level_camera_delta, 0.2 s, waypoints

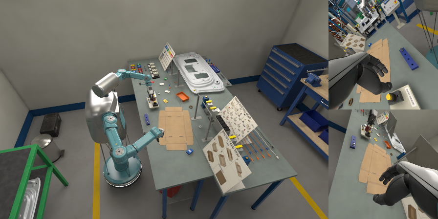R -34 1218 937, 0 100 0, 41 0 91, 40, tips 15 19 124, 24 74 125, 7 74 125. L -147 1286 1536, 0 100 1, -44 -1 90, 27, tips 15 -26 124, 24 -68 125, 6 -68 126. Base. Camera 1466, 0 69 73, 100 0 0

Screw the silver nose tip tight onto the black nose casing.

R500500500500500500501t500501500i500500500m500500500 L493526448499487500499t500500500i500500500m500500500 B500500500
